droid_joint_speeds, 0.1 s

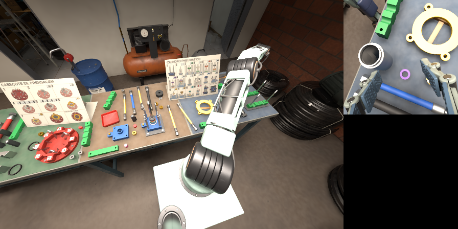R joints 40 71 -29 38 27 102 -1, 419 -421 135, -25 36 -90, 83 56 -1, 75. Torso joints 437. Base. Camera -10 115 702, 56 -15 -82, -26 -97 0

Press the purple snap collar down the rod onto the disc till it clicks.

[-0.01, -0.12, -0.01, 0.51, 0.20, -0.45, 0.43, 0.45, 0.001, 0.000, 0.000, 0.00]
